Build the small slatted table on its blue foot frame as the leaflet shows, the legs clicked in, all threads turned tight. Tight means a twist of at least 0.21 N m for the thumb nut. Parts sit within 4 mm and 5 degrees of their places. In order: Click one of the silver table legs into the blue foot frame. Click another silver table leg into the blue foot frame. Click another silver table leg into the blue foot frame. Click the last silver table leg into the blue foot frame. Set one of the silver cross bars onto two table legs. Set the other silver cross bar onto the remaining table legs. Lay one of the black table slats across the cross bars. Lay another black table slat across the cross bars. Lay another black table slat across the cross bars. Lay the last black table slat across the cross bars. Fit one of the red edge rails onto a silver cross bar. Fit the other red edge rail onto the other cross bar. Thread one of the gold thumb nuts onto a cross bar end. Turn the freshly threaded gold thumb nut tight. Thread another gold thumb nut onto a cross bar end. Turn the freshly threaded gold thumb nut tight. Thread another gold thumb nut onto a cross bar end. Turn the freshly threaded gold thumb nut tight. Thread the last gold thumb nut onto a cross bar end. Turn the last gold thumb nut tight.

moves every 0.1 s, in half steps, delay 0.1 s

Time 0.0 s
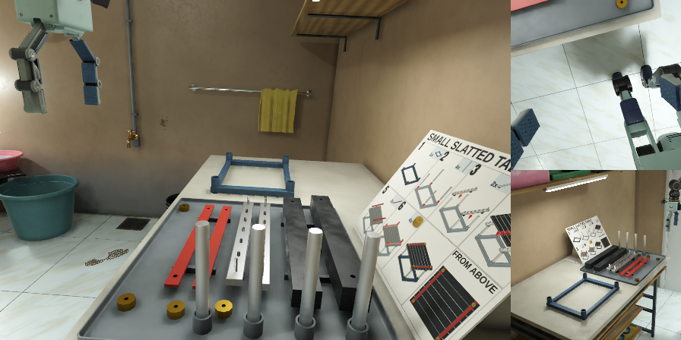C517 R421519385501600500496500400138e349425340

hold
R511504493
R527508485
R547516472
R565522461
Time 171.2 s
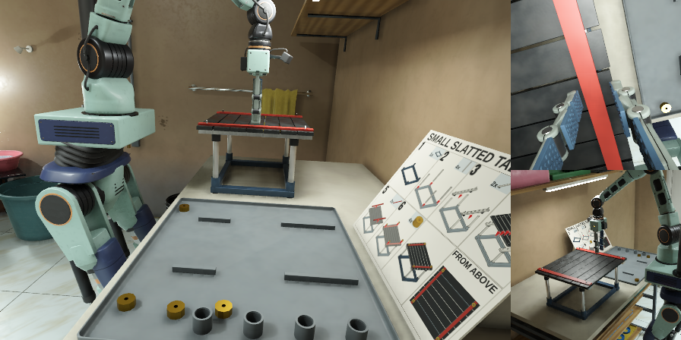C517 R500530486501600499494499400038e427414469

R491512397500496502500e487500466
R490522393500496502494
R491530395500496500500
R491534395
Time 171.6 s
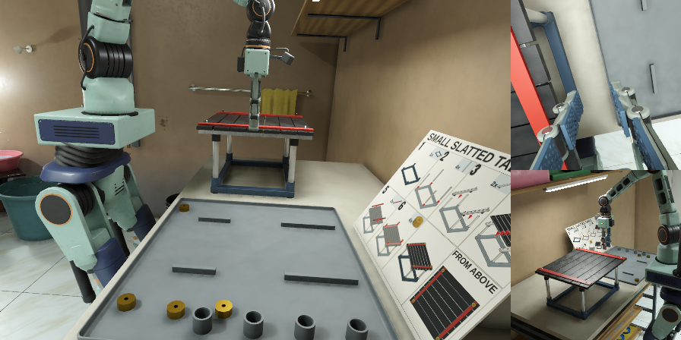C517 R498534464500600500497500400032e426414462

R489536398500496500500
R491538397
R492540399498496500500
R492540399498496499500
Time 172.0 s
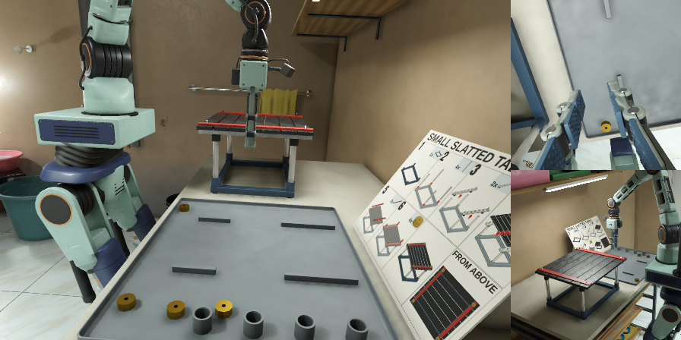C517 R496542441500600500500500400032e428418452

R492538401498496499500
R491540397498496500500e508530440
R491540397498496500500
R491540397
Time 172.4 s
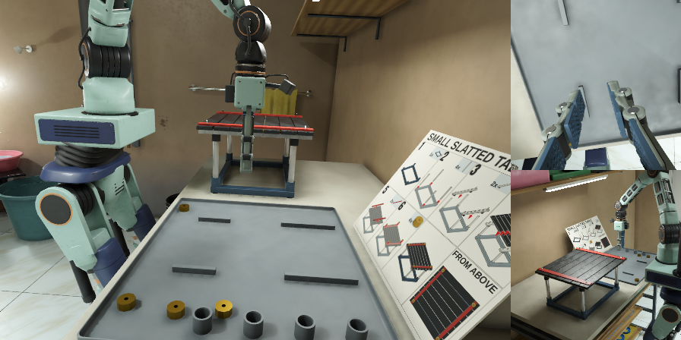C517 R494551419500600500503500400032e430425439

R492540399498496499500
R492540399
R490540400500496500500
R492540399500496500500
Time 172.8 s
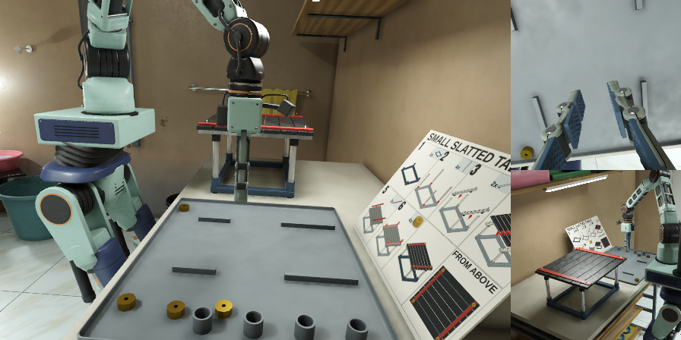C517 R492560397499600500506500400032e431435427

R491542397498496499500
R491540397498496499500
R492540399498496499500e495562448
R492540401498496499500e496566450
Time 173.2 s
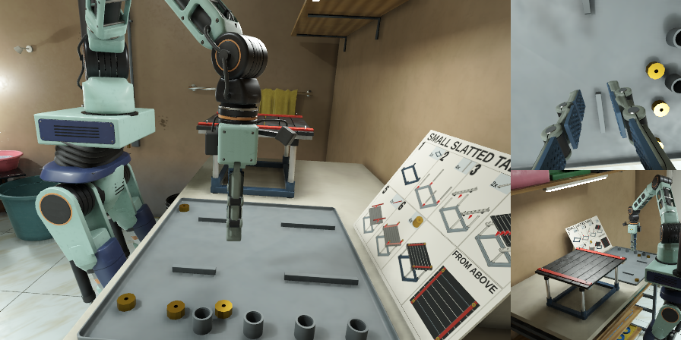C517 R490568375499600500509500400032e431448415

R492536411e500562459
R496528425e503554468
R497520447
R498514467
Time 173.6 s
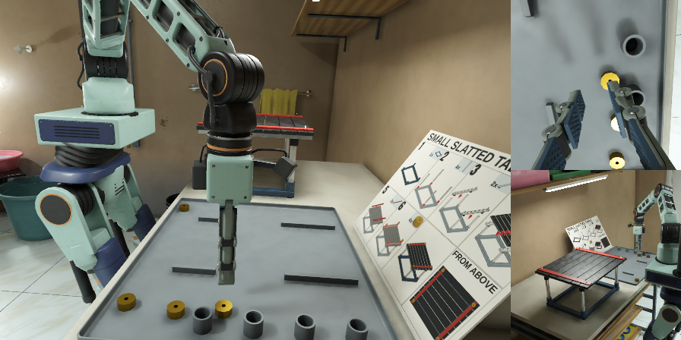C517 R488575358500600500510500400032e431460407

R498508484
R500502492
R501500496
hold
